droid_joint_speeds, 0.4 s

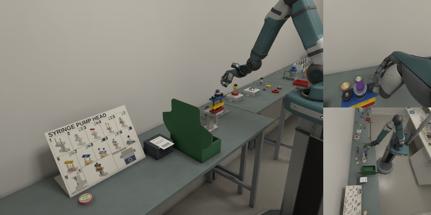R joints 81 21 137 -30 44, 169 -490 293, 47 -30 -83, -43 -90 8, 6, tips 17 32 107, 18 62 108, 6 44 69. Torso joints 778. Base. Camera 1110 591 763, -41 -82 -39, -89 46 -4

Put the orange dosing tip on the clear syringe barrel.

[0.25, 0.69, -0.05, -1.18, 0.29, 0.88, 0.000, 0.000, -0.003, 0.000, 0.000, 0.000, 0.000, 0.000, 0.013, 0.000, 0.000, 0.000, 0.000]
